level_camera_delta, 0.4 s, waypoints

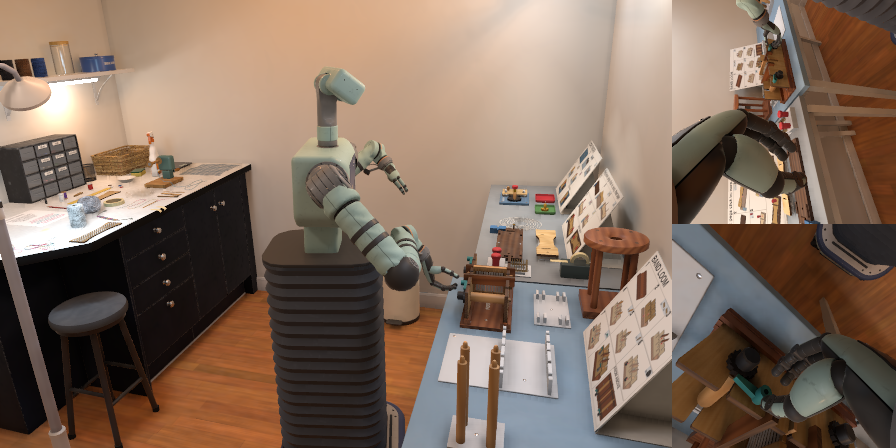R 322 722 1488, 92 17 -35, -13 98 16, 22, tips 13 22 105, 21 57 105, 5 56 105. L 238 596 2096, 52 84 12, -26 3 96, 23, tips 13 -22 105, 20 -57 106, 6 -57 105. Base. Camera 818, -2 33 94, 100 6 0

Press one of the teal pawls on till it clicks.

R494501503495503520501t500500500i499500500m500501500 L500500500500500500501t500500500i500500500m500500500 B500500500
